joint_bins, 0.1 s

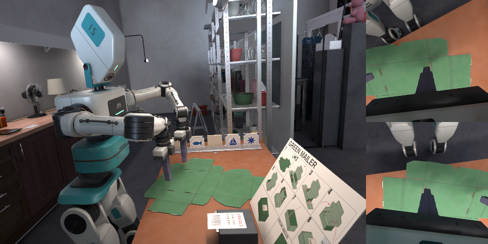R joints 90 24 -104 117 83 -74 109, 346 -39 63, 2 7 -100, 26 96 7, 0. L joints 100 43 -115 114 91 -67 53, 402 165 65, -1 -7 -100, 26 96 -7, 0. Torso joints 366. Base. Camera 550 -1011 552, -11 97 -23, 99 10 -8

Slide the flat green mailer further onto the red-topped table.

121 127 123 124 119 133 128 0 121 125 124 124 121 135 129 0 131 128 128 128
